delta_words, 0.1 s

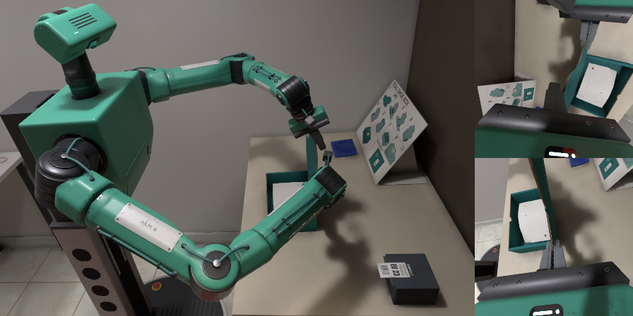R 167 742 871, 2 74 67, 100 1 -5, 2. L 191 618 960, 41 91 -2, -91 41 5, 0. Base. Camera 940, -7 55 83, 99 12 0

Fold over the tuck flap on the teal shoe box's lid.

R down 1 away 1 tipaway 0 close 2 L right 1 down 7 tipaway 0 open 1 B500500500
